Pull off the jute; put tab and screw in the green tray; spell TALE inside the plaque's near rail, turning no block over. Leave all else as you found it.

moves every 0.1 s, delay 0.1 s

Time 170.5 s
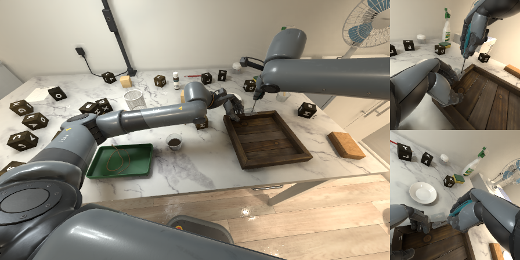C550 R563579364501600500531499595001t525536622i525562626m506545618r486543556e613522266 L546597354567568470457503410034t517478624i526428625m506428624r485427621e419578316 E513550

R503506501499448501500
R503505502499448501500
R503505503499448501500
R503505504499448501500
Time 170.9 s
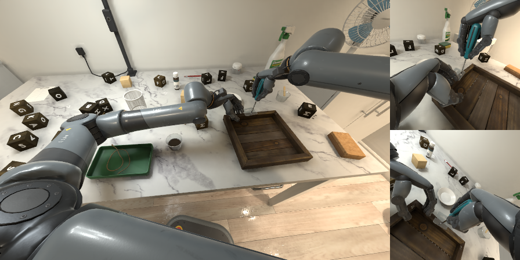C550 R565579363501600500456500590001t525536622i525562626m506545618r486543556e617527263 L546597354567568470457503410034t517478624i526428625m506428624r485427621e419578316 E513550

R502505504499447501500
R501505504499447501500
R500505504499447501500
R499505504499448500500
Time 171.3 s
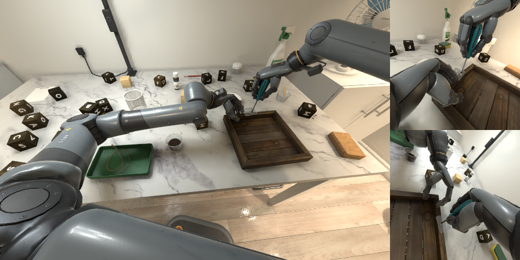C550 R565579364501600501405501533001t525536622i525562626m506545618r486543556e611535277 L546597354567569470457503410034t517478624i526428625m506428624r485427621e419578316 E513550

R499504504499450500500
R498504504499459501500 Lr500497502
R498504503499472501500
R499504502499485500500
